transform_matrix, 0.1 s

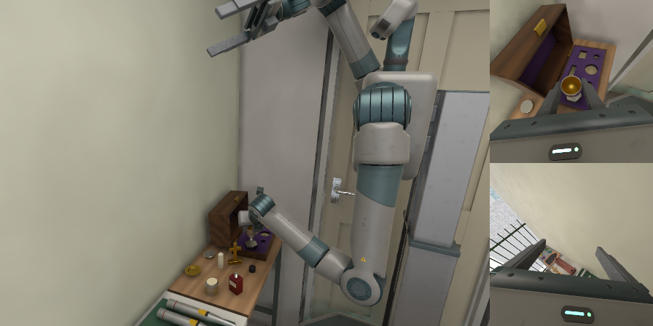R 451 353 776, 49 76 -42, 59 -65 -48, 128. L 465 70 106, 38 -60 -70, -84 -54 0, 50. Camera 83 956 661, 41 -87 -28, -90 -43 3
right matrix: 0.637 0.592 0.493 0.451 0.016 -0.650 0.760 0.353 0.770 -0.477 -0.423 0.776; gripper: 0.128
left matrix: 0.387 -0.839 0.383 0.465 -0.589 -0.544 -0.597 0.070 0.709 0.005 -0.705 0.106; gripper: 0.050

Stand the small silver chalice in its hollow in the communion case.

right matrix: 0.637 0.592 0.493 0.450 0.016 -0.650 0.760 0.354 0.771 -0.477 -0.423 0.776
left matrix: 0.386 -0.839 0.384 0.465 -0.589 -0.545 -0.597 0.071 0.710 0.005 -0.704 0.096; gripper: 0.039
